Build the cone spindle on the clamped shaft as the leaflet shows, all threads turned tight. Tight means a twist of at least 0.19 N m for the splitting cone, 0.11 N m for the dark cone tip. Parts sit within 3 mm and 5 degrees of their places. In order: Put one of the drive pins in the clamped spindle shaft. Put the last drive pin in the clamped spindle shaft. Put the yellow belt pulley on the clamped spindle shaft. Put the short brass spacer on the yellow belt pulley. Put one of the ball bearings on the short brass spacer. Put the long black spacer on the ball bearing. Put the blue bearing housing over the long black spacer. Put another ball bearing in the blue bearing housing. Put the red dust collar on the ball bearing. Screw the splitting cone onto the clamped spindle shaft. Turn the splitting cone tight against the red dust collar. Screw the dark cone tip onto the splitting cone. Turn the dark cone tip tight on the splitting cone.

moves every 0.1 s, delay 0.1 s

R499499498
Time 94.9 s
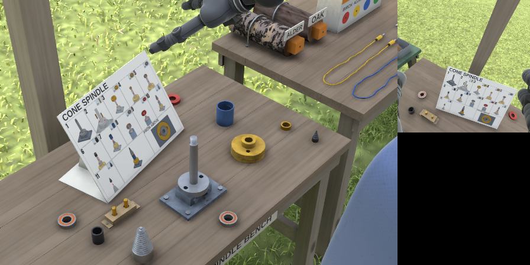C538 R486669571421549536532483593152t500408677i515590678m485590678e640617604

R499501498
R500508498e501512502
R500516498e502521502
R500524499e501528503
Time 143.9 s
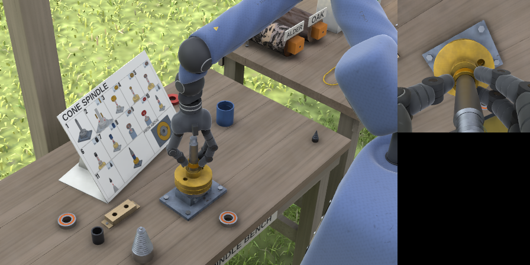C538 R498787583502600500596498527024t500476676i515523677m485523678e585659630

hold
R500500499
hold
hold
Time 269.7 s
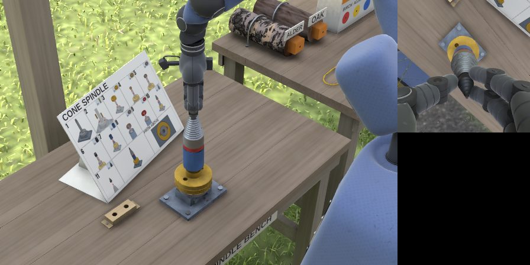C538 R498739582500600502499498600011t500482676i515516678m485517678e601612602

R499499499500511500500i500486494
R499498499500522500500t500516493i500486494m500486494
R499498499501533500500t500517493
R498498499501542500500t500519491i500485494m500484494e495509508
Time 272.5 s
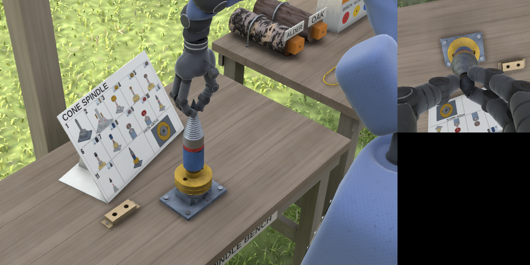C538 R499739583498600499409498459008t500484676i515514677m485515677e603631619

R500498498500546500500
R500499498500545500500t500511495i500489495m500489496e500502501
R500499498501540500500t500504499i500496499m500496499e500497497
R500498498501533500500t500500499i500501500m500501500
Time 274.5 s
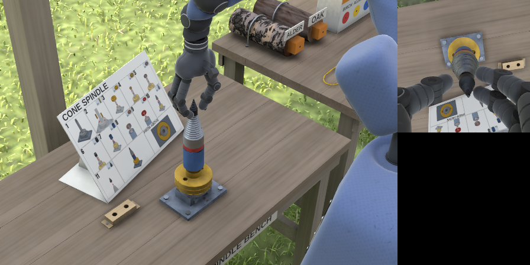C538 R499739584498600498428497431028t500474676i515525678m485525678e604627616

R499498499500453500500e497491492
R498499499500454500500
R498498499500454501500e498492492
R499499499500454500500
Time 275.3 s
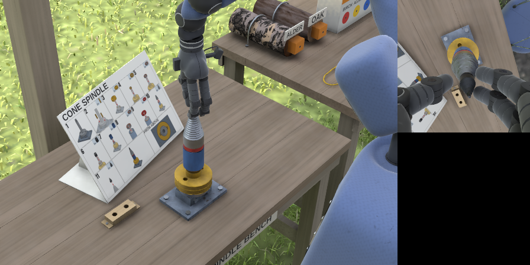C538 R498739584501600498545498411028t500474676i515525678m485525678e601619609

R499499497500454501500
R499499497500454500500e495490487
R499498497500453500500
R499498496500453500500
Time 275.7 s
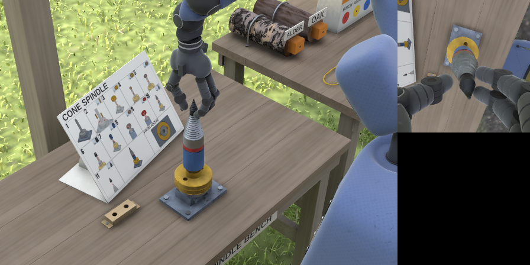C538 R497739584502600499591497458028t500474676i515525678m485525678e600614604

R500499496500453501500e497489487
R500499497500454501500e498488486
R500498497500453500500
R501499497499453500500
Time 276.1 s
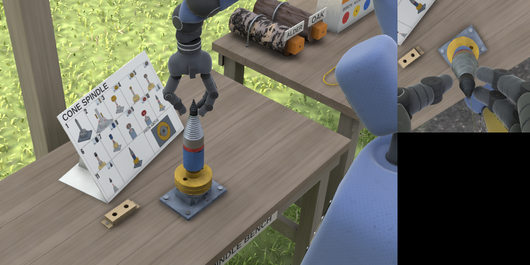C538 R497739583502600501597498524028t500474676i515525678m485525678e599609597

R501499497499453500500e501501502
R502499497500454501500
R502499497500454501500e502505507
R502498497500453500500e502506508
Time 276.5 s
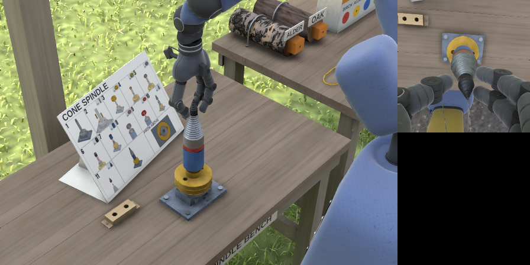C538 R498739583501600502560498580028t500474676i515525678m485525678e599607595

R501499498499455500500t500503501i500497501m500495500
R501499498499461500500t500510501i500489501m500494500e503507509
R501498498500469500500i500490500m500494499e503514517
R501499499500482500500t500506500i500494500m500494500
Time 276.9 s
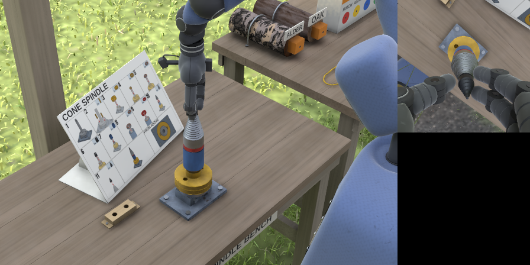C538 R498739582500600502505498600017t500480677i515520679m485520678e600608597

Rt500503499i500498499m500497499
Rt500508496i500495498m500494498
Rt500514494i500491496m500491496
R500499499501502500500t500509496i500494498m500494498
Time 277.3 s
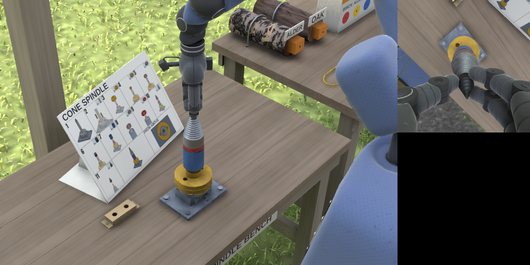C538 R498739582500600502494498600011t500483677i515515678m485517678e601611600

R500498499501512500500t500509496i500494498m500493498
R500498499500524500500t500512495i500493497m500491497
R499499499500535500500t500514494i500491496m500489496
R499499500501543500500t500515493i500490496m500489495
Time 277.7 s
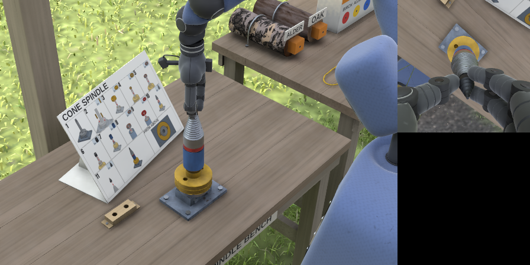C538 R498739582501600502517498599009t500483676i515514677m485517678e600612602

R498498500501546499500
R499498500501547499500t500516493m500489496e496511510
R499498500500547500500t500517492i500490496
R499498500501547500500t500517492m500487495e499511511
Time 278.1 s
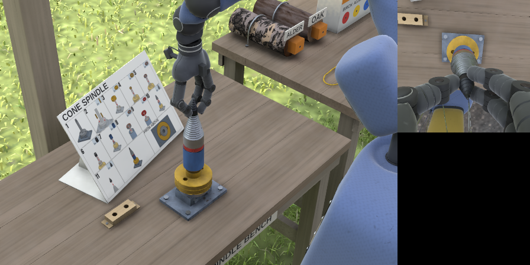C538 R497739583502600501579498561009t500484676i515514677m485517677e599618607

R499498500501547500500
R499498500501546499500
R500498500500546500500e500512510
R500498500501546500500
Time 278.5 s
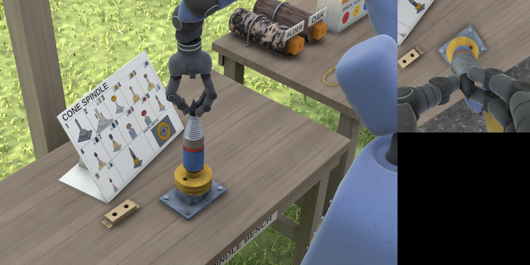C538 R497739583503600500600497498008t500485675i515514677m485517677e599623611

R501498500501547500500t500517492i500488495m500485494
R500498500501547500500e502513512
R501498500500547500500
R501498500500547499500e502511510
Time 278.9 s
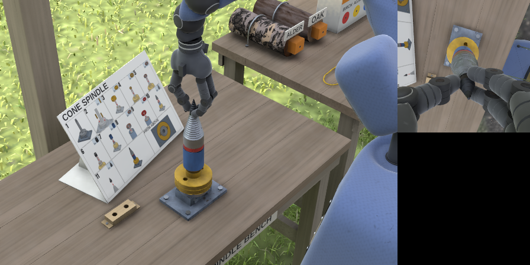C538 R498739584502600498576498436008t500485675i515514677m485517677e600628616

R501498500501546499500
R501498499501547500500t500517493
R501498499501547500500e504512509
R501498499500547500500
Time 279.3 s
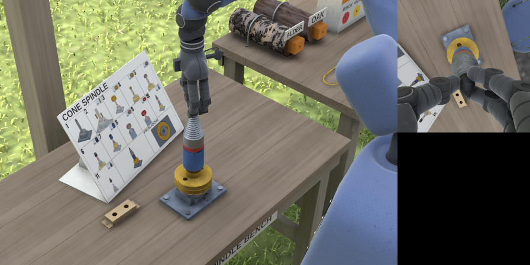C538 R498739584500600498528498404008t500485676i515514677m485517677e600631619

R501498499501546500500e503508506
R501498499501545500500t500515493i500489496m500486494e504495498
R500498498501545499500t500514494i500489496e504492496
R501498498500546500500t500513494i500489496m500487495
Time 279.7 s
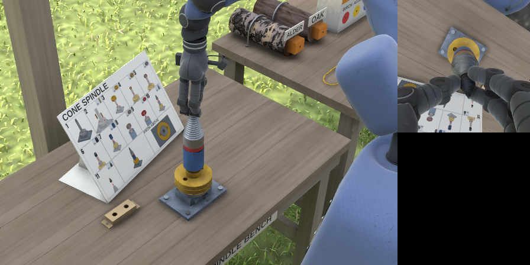C538 R499739584499600498463498407008t500485676i515515677m485517678e602633620

R500498498500547500500e502508506
R500499498501546500500i500490496
R500498498501545499500e499502501
R500498498501545500500t500513494e502491494
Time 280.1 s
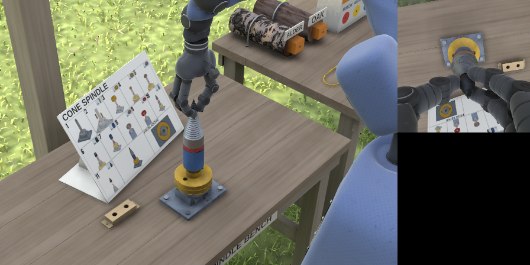C538 R499739583498600499410498457008t500485676i515515677m485517677e603634621

R500498498501546500500e501492494
R500498498501545500500t500511495i500492497m500490496e499499500
R499499499500541500500t500505498i500497499m500496499e499495496
R499498499500533500500t500499500i500501500m500501500e500489492
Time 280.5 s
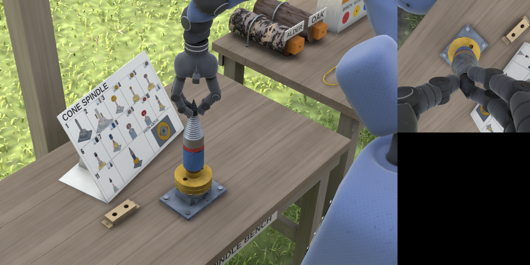C538 R499739583498600500402498519009t500483676i515514677m485516677e602631619

R500498499501521500500t500499500i500502500m500502500
Rt500498500i500504500m500503500
Rt500497500i500504500m500504500
Rt500493499i500508500m500506500
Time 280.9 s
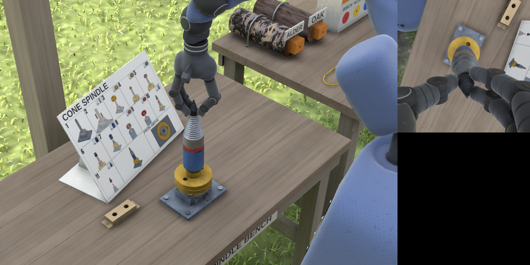C538 R499739583498600501407498537015t500481677i515517678m485519677e602629618

Rt500493499i500508500m500504500
Rt500495500m500503500
R500499498500498500500t500498501i500502501
R500499498500488500500
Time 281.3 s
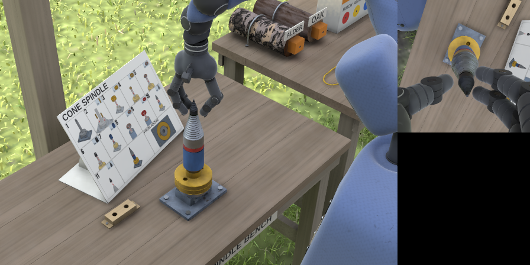C538 R499739583498600501407498537028t500474676i515525678m485524678e602629618

R500499499500477500500i500499500e503498499
R500498500500465500500
R500498500500458500500e504495497
R500498500499454500500e503494496
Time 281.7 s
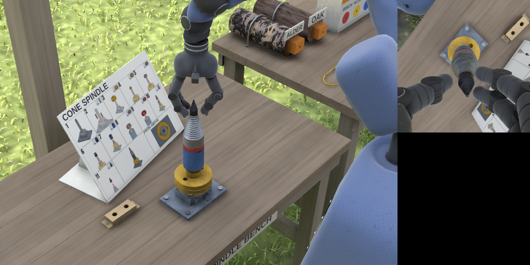C538 R499739583498600500400498499028t500474677i515525678m485524678e603627617

R500499500499454500500
R499499500500453500500e501494495
R499499500500453501500
R499498499500453501500e499492493
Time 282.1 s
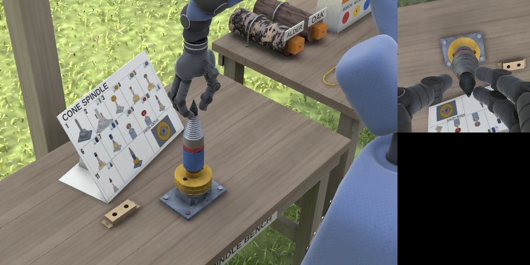C538 R499739584498600499423498437028t500474677i515525678m485524678e604625614

R499499500500454500500
R498498499500454500500e496491491
R498499499500454500500
R498498498500454500500e496490490
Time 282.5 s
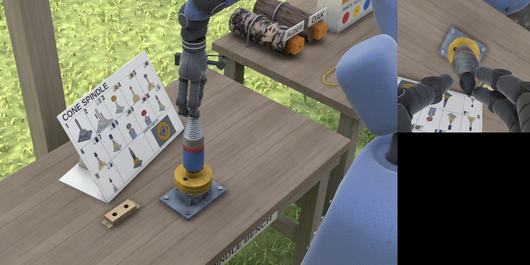C538 R498739584499600498479498402028t500474677i515524678m485524678e603621611

R499499499499453500500
R498498498499453500500e496489489
R499499498500454501500
R498498497500453501500e495488486
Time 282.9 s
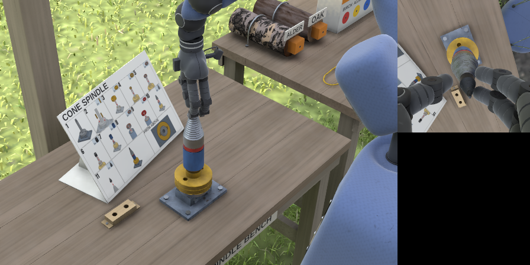C538 R498739584501600497545497411028t500474677i515524678m485524678e601616606

R499499498500454500500
R498498497500454500500e494489486
R499499497500453500500
R500498496499453501500e497489486
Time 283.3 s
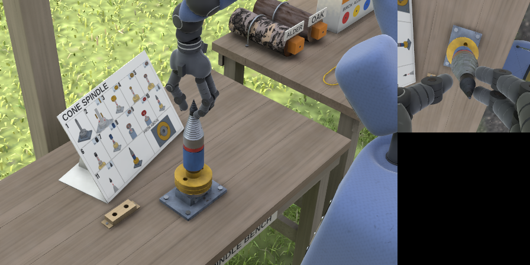C538 R497739584503600499591497458028t500474677i515524678m485524678e599611600

R500499497499454501500e497489485
R500499497500455501500e498494491
R500499497500455500500e498503503
R501499497500455500500
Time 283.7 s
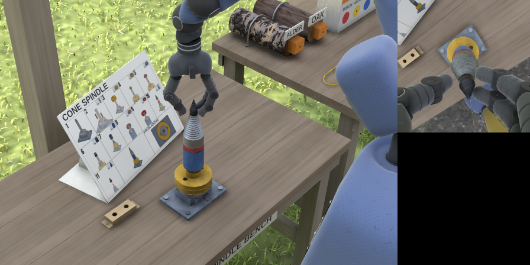C538 R497739583502600501597498523028t500474677i515524678m485524678e598606594

R501499497500454500500e501505507
R501498496500453500500
R502499497499453500500e502505507
R502498497499453500500e504506509
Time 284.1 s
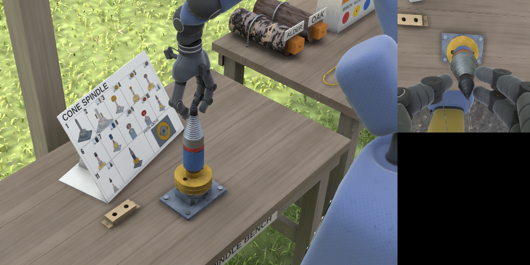C538 R498739582502600502555497584028t500474677i515524678m485524678e599607595

R502499498500454501500t500504500i500497501m500498501
R501499499500460501500t500505500i500490500m500490500e503507509
R501498498500468500500t500506500i500495500e502515518
R501499499500481500500t500505500i500494500m500495500
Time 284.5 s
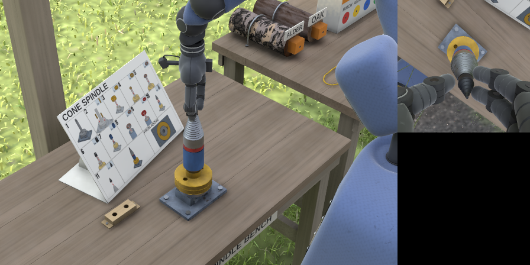C538 R498739582500600503505497600019t500477677i515519678m485519678e600608597

Rt500505500i500496500m500501500
Rt500504498i500496499m500497499
Rt500510496i500493497m500492497
R500499498500501500500t500511495i500492496m500490497
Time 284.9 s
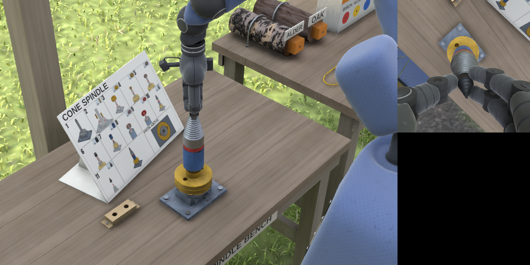C538 R498739582500600503494497600012t500481677i515516678m485517678e601611601

R500499498500510500500t500512495i500491496m500490496
R499498498500522500500t500512495m500490496
R498498499500534499500t500514494i500490496m500488495
R498498499500542499500t500515494i500489496m500487496
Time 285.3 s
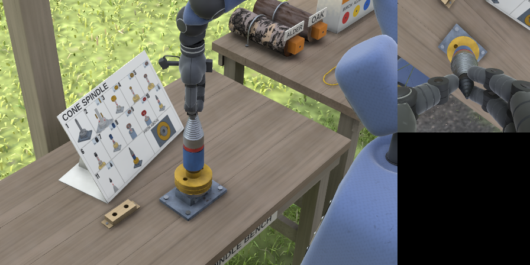C538 R498740582501600502522498598009t500483676i515514677m485515677e600613603

R498498499501546500500t500517492i500487495m500485494
R499498500501547500500t500519491i500486494m500484493e497511511
R499498500501547500500m500484493
R498498500501546500500t500518492i500488495
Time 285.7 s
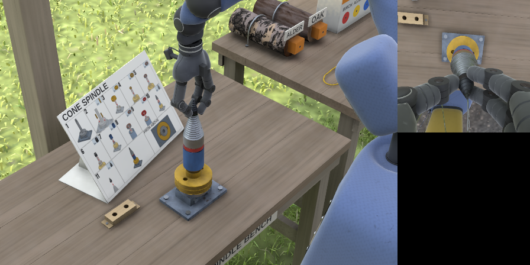C538 R498740583502600501573498569008t500483676i515513677m485515677e599617606

R499498500500546500500t500517492m500485494e499512510
R499498500500546500500
R499498500501547500500
R499498501501547500500
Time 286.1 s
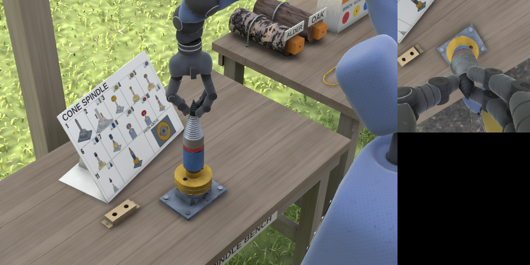C538 R497740583502600500600498509008t500484676i515513677m485515678e599621610

R499498501501546500500e501512510
R500498501501547500500t500516493
R500498500500547500500e502511510
R500498501500546500500
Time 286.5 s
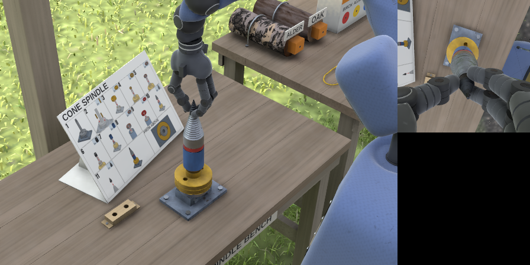C538 R498740584502600499583498444008t500484675i515514677m485516678e599626615

R501498500501546500500
R501498500501547499500e503512509
R501498500501547499500
R501498500501547500500t500514494e504510508
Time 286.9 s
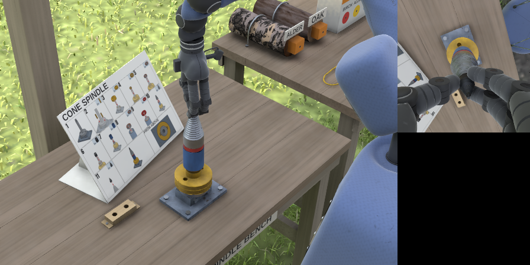C538 R498740584501600497522497403008t500484675i515514677m485516678e600632619

R501498499501546500500
R501498499501545500500e505497500
R501498499501545500500e505492496
R501498499501546500500
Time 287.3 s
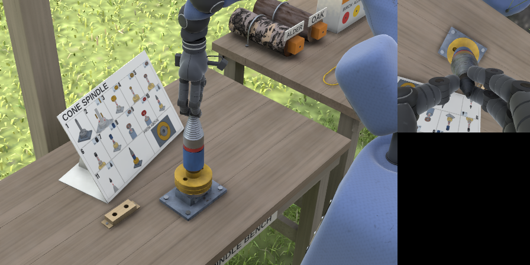C538 R499740584499600498457498410008t500484676i515514677m485515678e602632620

R501498499500546500500e503507505
R501498499500546500500t500514494i500488495
R501498498501546500500e500504503
R500498498501546500500e501492495
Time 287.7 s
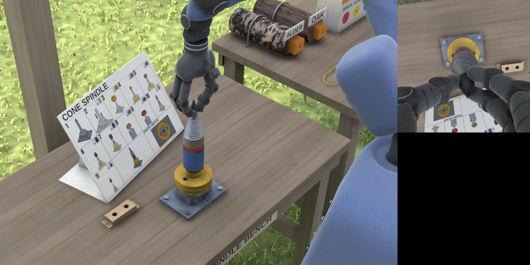C538 R499740583498600499411497455008t500484676i515514677m485515678e603634622

R500498498501545500500e500491494
R500498498501546500500t500512495i500490496m500487495
R500498498500542500500t500506498i500495499m500494498e499496496
R500498498500534500500t500500499i500501500m500501500e501488491
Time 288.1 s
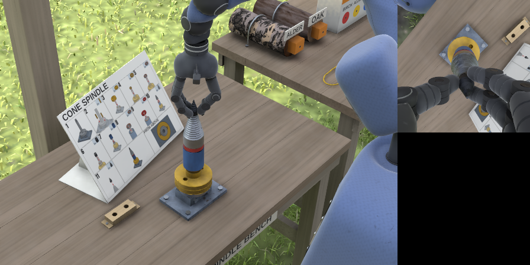C538 R499740583497600500401497511008t500483676i515514677m485515677e602632620

R500498498501521500500t500499500i500502500m500502500
R501499499500509500500t500498500i500503500m500503500
R501499500500502500500t500497500i500504500m500503500
Rt500493500i500508500m500507500
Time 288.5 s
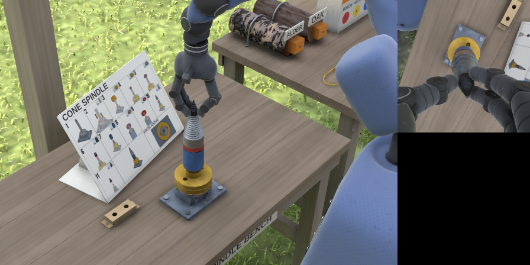C538 R499740583498600501407498536015t500480676i515518678m485518678e603629618

Ri500509500
hold
R500499498500498500500i500502500
R500499498500489500500
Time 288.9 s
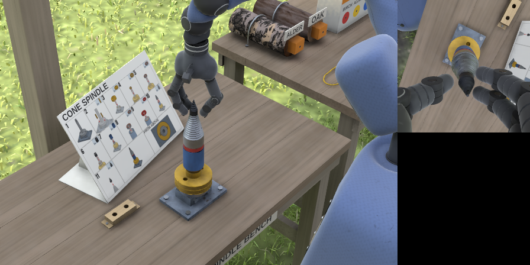C538 R499740583498600501407498536028t500475676i515526678m485524678e603629618

R500499499500478500500e501497497
R500498500500467500500
R500498500500458500500e503494496
R500498500500454500500
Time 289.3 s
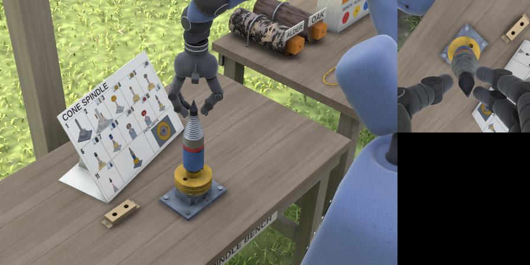C538 R499740583498600500400498501028t500474676i515525678m485524678e603628617

R499499500500453500500e502494496
R499499500499453500500
R499499500499454500500e500493494
R499498500500454501500
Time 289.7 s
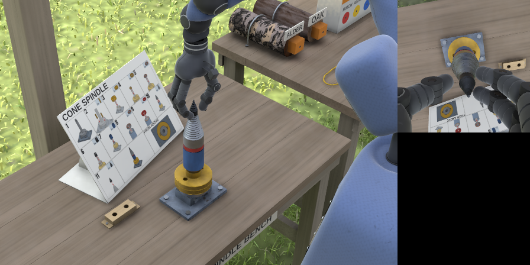C538 R499740584498600498422498437028t500474676i515525678m485524678e604625615

R499498499500454501500e499491492
R498498499500453500500
R498498499500454500500e496491491
R498499498500453500500
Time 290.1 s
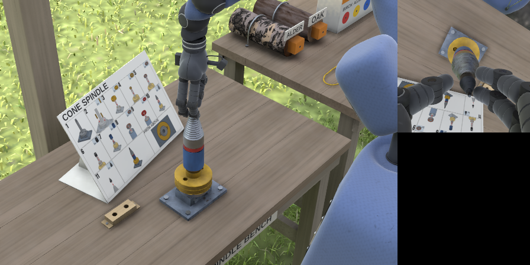C538 R498739584500600498486498401028t500474676i515525678m485524678e603620610

R499499498500453500500e496491490
R498499498499453501500
R498498498499453501500e496489488
R499499498500453500500
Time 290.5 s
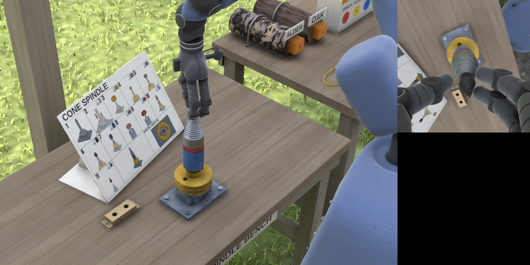C538 R498740584501600497545497411028t500474676i515525678m485524678e602617606

R499498497500454500500
R498499497500454501500e495490487
R499499498500454501500
R500498497500454501500
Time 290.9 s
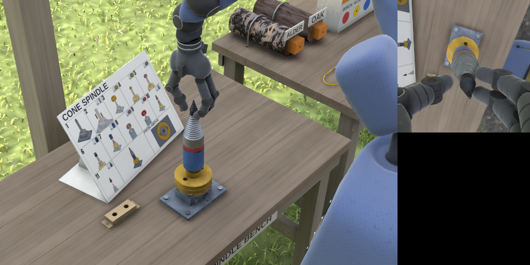C538 R497740584502600499594498465028t500474676i515525678m485524678e599610599

R500498496500453500500e496489485
R500499496500454500500e496491488
R500499496500455500500e498501501
R501499497499456500500
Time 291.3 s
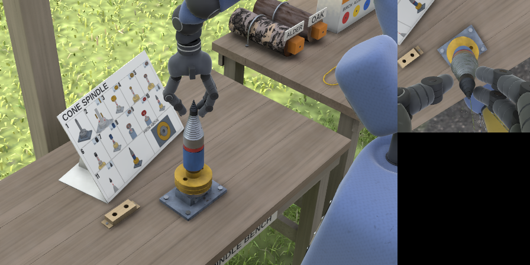C538 R497740583503600501597497523028t500474676i515525678m485524678e598606594

R502499498499455500500e501506507
R501498497500454501500e502504505
R501499497500454501500
R501498497500454500500
